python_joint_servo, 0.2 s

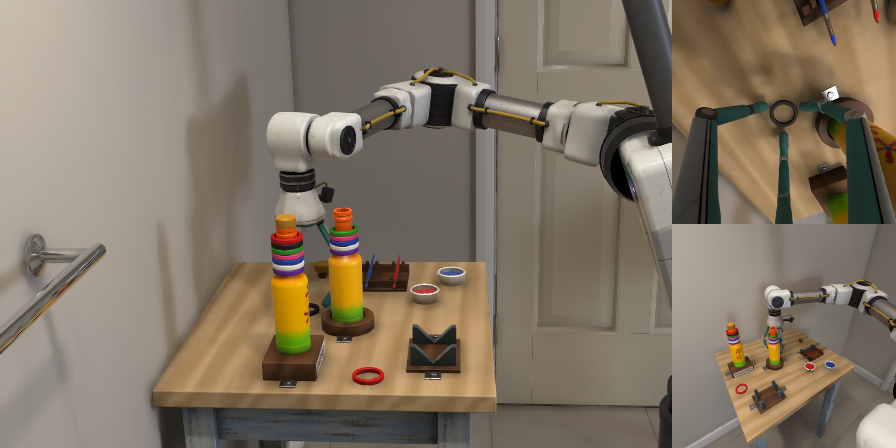R joints 118 29 -95 100 98 -89 -54, 672 -60 21, 0 -1 -100, -57 82 0, 55, tips 0 -34 199, 29 17 200, -29 17 200. Torso joints 138. Camera 337 1419 636, 17 -94 -30, -98 -17 -5
arm.servo_j([2.051, 0.502, -1.654, 1.746, 1.717, -1.553, -0.942])
arm.gripper.move(0.055)
arm.move_thumb(0.000, -0.034, 0.199)
arm.move_index(0.029, 0.017, 0.200)
arm.move_middle(-0.029, 0.017, 0.200)
torso.move(0.138)

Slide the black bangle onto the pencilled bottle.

arm.servo_j([2.046, 0.503, -1.674, 1.751, 1.708, -1.530, -0.941])
arm.gripper.move(0.056)
arm.move_index(0.030, 0.017, 0.199)
arm.move_middle(-0.030, 0.017, 0.200)
